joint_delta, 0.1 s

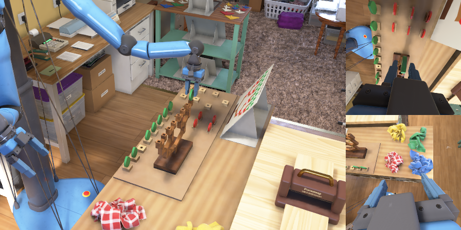R joints 55 0 130 39 -109 -50, 389 -428 344, 61 16 -78, 26 -97 0, 94. L joints 14 42 58 6 -101 78, 655 329 260, 1 -11 -99, 100 0 1, 32. Torso joints 842. Base. Camera 1135 -1088 1204, -30 75 -59, 92 39 3

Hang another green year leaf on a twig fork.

L500501509500490501500 B500500500
